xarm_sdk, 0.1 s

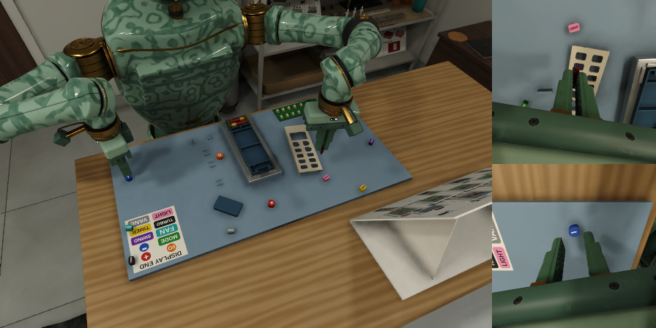R 431 -245 864, 0 0 -100, -99 -17 0, 26. L 590 214 891, 0 0 -100, -33 -94 0, 6. Base. Camera 989 -180 1468, -57 27 -78, 42 91 0
right.set_servo_cartesian([430.8, -244.8, 863.8, -180.0, 0.2, -80.2])
right.set_gripper_position(204)
left.set_servo_cartesian([589.6, 214.1, 891.5, -179.8, 0.1, -19.6])
left.set_gripper_position(47)
base.move(0.0, 0.0, 0.0)

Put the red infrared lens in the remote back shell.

right.set_servo_cartesian([430.8, -245.0, 863.7, -179.9, 0.3, -80.2])
left.set_servo_cartesian([580.8, 156.5, 891.2, -179.8, 0.1, -48.5])
left.set_gripper_position(0)
base.move(0.0, 0.2, 0.0)
